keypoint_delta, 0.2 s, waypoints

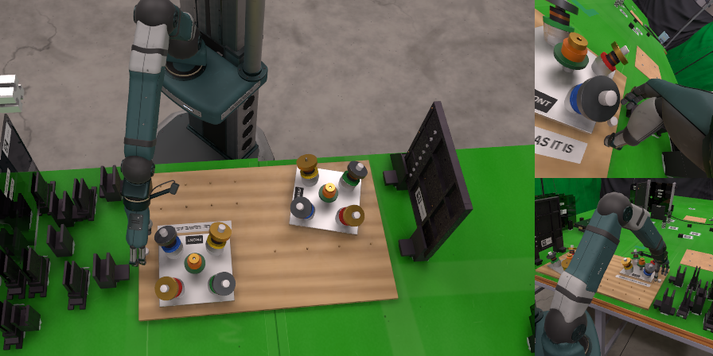R -242 1396 549, 0 100 -2, -13 -2 -99, 68, tips 15 5 125, 21 88 126, 4 88 126. Base. Camera 1448, 5 88 48, 100 -6 0

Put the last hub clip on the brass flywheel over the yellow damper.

R500524501496500467504500529t500517500i500483499m500484500 B500500501
